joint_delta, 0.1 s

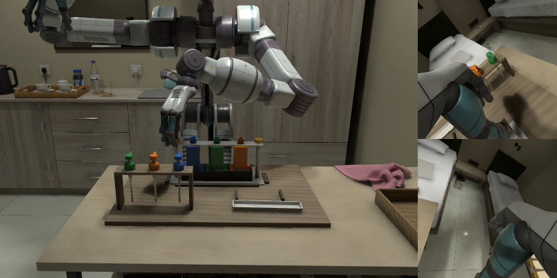R joints 110 88 -52 121 -103 100 -128, 529 -510 522, 0 0 -100, 91 -42 0, 119, tips 21 -14 152, 30 130 154, 6 130 155. L joints 80 22 -63 108 34 -90 55, 693 -89 177, -2 -1 -100, -97 26 2, 54, tips 36 -10 155, 33 -85 155, 9 -85 154. Torso joints 484. Base. Camera 1794 45 535, -95 -2 -31, -2 100 0

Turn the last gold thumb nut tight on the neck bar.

R500498500497499500499500t500500500m500500500 L499472485493470492512480t484478498m500499500 B500500500
